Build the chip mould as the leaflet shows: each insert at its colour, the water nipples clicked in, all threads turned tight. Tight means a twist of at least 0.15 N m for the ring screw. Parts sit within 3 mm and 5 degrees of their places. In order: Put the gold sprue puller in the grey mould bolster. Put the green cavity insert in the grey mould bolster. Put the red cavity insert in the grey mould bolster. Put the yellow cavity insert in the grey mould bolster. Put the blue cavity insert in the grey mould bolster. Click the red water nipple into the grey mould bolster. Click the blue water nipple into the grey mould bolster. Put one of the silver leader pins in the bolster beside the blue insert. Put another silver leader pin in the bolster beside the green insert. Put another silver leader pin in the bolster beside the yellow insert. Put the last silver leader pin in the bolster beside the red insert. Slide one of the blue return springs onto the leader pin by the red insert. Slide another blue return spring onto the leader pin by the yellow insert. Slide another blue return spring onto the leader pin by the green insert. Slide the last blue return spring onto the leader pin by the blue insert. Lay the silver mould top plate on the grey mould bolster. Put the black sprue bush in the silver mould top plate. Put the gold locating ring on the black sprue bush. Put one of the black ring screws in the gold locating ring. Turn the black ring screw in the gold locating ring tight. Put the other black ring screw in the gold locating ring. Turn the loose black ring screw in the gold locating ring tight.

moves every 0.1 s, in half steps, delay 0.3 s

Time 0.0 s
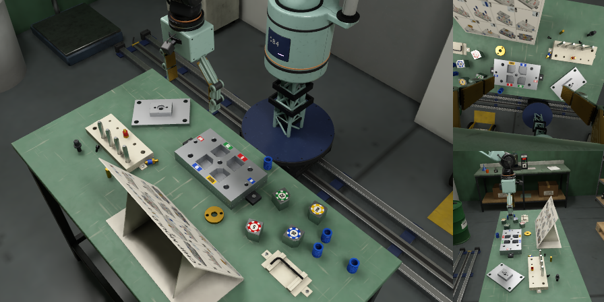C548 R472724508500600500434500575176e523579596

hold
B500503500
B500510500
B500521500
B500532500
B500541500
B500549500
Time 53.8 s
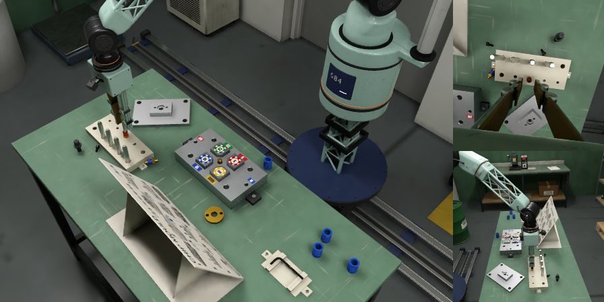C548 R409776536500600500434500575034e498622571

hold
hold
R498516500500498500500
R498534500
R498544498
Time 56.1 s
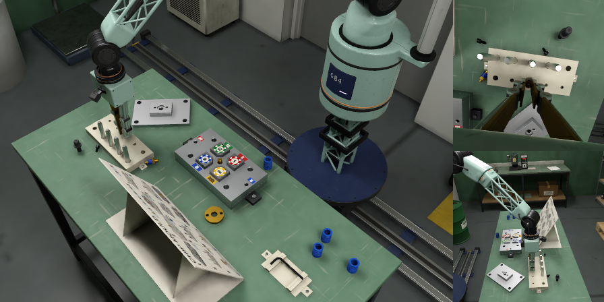C548 R408787536500600500433500575015e494629569

R567452485
R592464478
R604476477
R610486477
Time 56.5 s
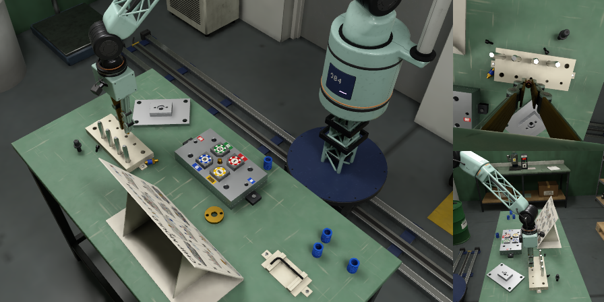C548 R415778535499600499433500575015e501619570

R612488476
R612492476
R612496476
R610498477
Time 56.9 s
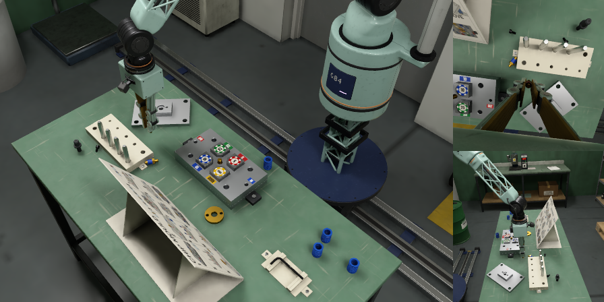C548 R437774530498600500433499575015e513605566

R604502477
R583508481
R559514488
R535516492
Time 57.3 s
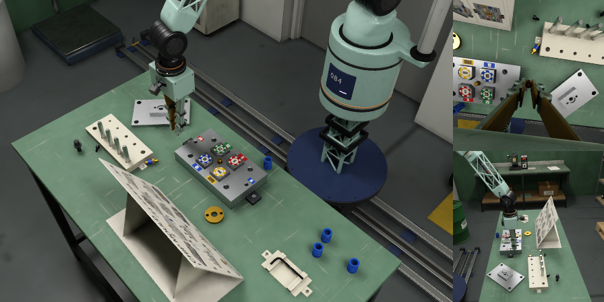C548 R461774525498600500433499575015e525596561

R518514496
R506510499
R502508500
R500504500500500500500
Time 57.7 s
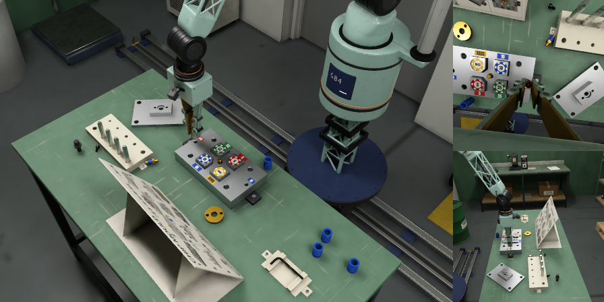C548 R470776523500600500433500575015e527595559

hold
hold
R500504498
R500508498
R498510498
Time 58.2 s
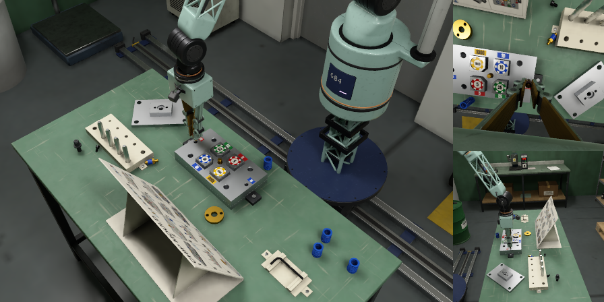C548 R470777523500600500433500575015e527596559

R498510500
R500510500
R500510500
R500510500
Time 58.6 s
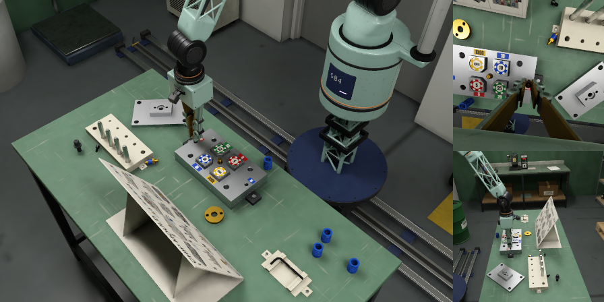C548 R469779523500600500433500574015e526597558

R500512500
R500512500
R500510500
R500512500
